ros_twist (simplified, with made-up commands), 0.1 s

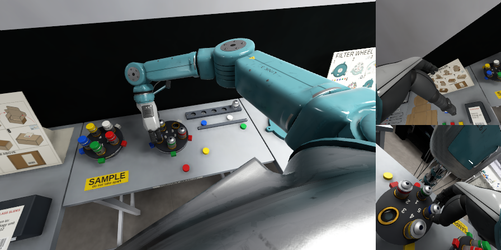R 422 -94 118, 1 0 -100, -93 36 -1, 24, tips 14 27 124, 24 66 125, 6 65 125. L 446 351 528, 0 0 -100, -100 0 0, 96, tips 15 12 123, 21 -106 124, 4 -106 125. Base. Head -31 54. Camera 104 -38 589, 51 -31 -81, -52 -85 0

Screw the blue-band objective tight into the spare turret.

right_twist: {linear: {x: -0.006, y: 0.003, z: 0.001}, angular: {x: -0.01, y: -0.04, z: -2.20}}
right_gripper: {position: 0.009}
right_thumb: {thumb_x: 0.000, thumb_y: 0.000, thumb_z: 0.000}
right_index: {index_x: 0.000, index_y: 0.000, index_z: 0.000}
right_middle: {middle_x: 0.000, middle_y: 0.000, middle_z: 0.000}
left_twist: {linear: {x: 0.000, y: 0.000, z: 0.000}, angular: {x: 0.00, y: 0.00, z: 0.00}}
left_gripper: {position: 0.096}
left_thumb: {thumb_x: 0.000, thumb_y: 0.000, thumb_z: 0.000}
left_index: {index_x: 0.000, index_y: 0.000, index_z: 0.000}
left_middle: {middle_x: 0.000, middle_y: 0.000, middle_z: 0.000}
cmd_vel: {linear: {x: 0.000, y: 0.000}, angular: {z: 0.00}}
head: {pan: 0.00, tilt: 0.00}
